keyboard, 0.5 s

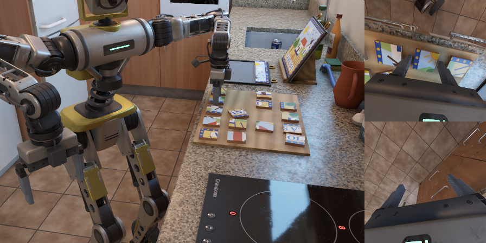R -275 512 654, 0 100 0, 72 0 69, 110. L 136 556 1242, 0 100 0, 20 0 98, 67. Base. Camera 584, 1 47 88, 100 -1 0

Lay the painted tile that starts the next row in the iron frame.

L> r2 x19
